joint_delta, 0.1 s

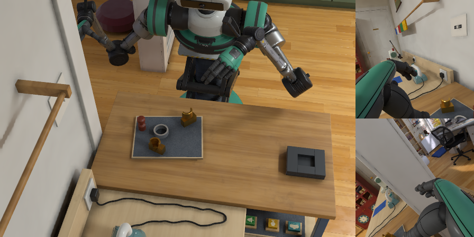R joints 28 35 58 132 78 -88 70, 444 -388 266, 60 76 -25, 79 -61 3, 96, tips 15 -12 123, 21 106 124, 4 106 125, -13 107 122, -28 104 102. L joints 77 41 -19 131 55 -81 58, 526 85 289, 38 -56 -73, -86 6 -50, 77, tips 15 -1 124, 24 -93 126, 6 -93 125, -10 -40 66, -21 -39 60. Torso joints 108. Base. Camera 1692 277 1434, -63 -17 -76, -23 97 -3

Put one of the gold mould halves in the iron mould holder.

L533497447491510472441500t500500500i500500500m500500500r499500500l500500500 B500500500
